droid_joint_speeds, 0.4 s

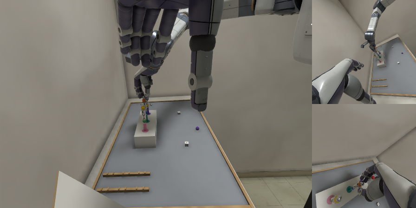R joints 91 43 -111 105 52 -88 121, 562 -261 188, 0 0 -100, 61 -79 0, 21, tips 15 29 125, 24 65 125, 6 65 126, -10 40 66, -21 39 59. L joints 42 49 -24 120 88 -75 -15, 478 151 364, 11 -23 -97, -40 88 -26, 96, tips 15 12 123, 21 -106 124, 4 -106 125, -13 -107 122, -28 -104 102. Torso joints 850. Base. Camera 493 349 408, 3 -92 -39, -100 -1 -7

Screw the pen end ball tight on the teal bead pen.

[0.10, 0.56, -0.18, 0.23, -0.31, 1.39, -1.74, 0.79, 0.000, 0.000, 0.000, 0.000, 0.000, 0.000, 0.000, 0.000, 0.000, 0.000, 0.000, 0.000, 0.000, 0.000, 0.000, -0.02, 0.00, 0.00, 0.00, -0.01, 0.01, -0.01, 0.00, 0.000, 0.000, 0.000, 0.000, 0.000, 0.000, 0.000, 0.000, 0.000, 0.000, 0.000, 0.000, 0.000, 0.000, 0.000, 0.006, 0.000, 0.000, 0.000]
